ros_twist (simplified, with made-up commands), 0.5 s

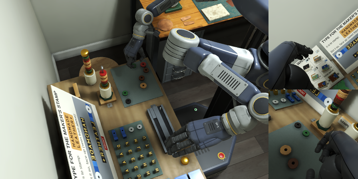R 356 -243 904, -11 26 -96, 91 41 0, 23, tips 16 20 106, 17 73 107, 6 44 74, -10 40 66, -22 39 60. L 420 320 1261, 25 -4 -97, -95 16 -26, 96, tips 15 12 123, 21 -106 124, 4 -106 125, -13 -107 122, -28 -104 102. Base. Camera 669 549 2022, -19 -50 -85, -94 35 0

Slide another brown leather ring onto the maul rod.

right_twist: {linear: {x: -0.096, y: 0.000, z: -0.111}, angular: {x: 0.00, y: 0.00, z: 0.00}}
right_gripper: {position: 0.023}
right_thumb: {thumb_x: 0.000, thumb_y: 0.000, thumb_z: 0.000}
right_index: {index_x: 0.000, index_y: 0.000, index_z: 0.000}
right_middle: {middle_x: 0.000, middle_y: 0.000, middle_z: 0.000}
right_ring: {ring_x: 0.000, ring_y: 0.000, ring_z: 0.000}
right_little: {little_x: 0.000, little_y: 0.000, little_z: 0.000}
left_twist: {linear: {x: 0.000, y: 0.000, z: 0.000}, angular: {x: 0.00, y: 0.00, z: 0.00}}
left_gripper: {position: 0.096}
left_thumb: {thumb_x: 0.000, thumb_y: 0.000, thumb_z: 0.000}
left_index: {index_x: 0.000, index_y: 0.000, index_z: 0.000}
left_middle: {middle_x: 0.000, middle_y: 0.000, middle_z: 0.000}
left_ring: {ring_x: 0.000, ring_y: 0.000, ring_z: 0.000}
left_little: {little_x: 0.000, little_y: 0.000, little_z: 0.000}
cmd_vel: {linear: {x: 0.000, y: 0.000}, angular: {z: 0.000}}
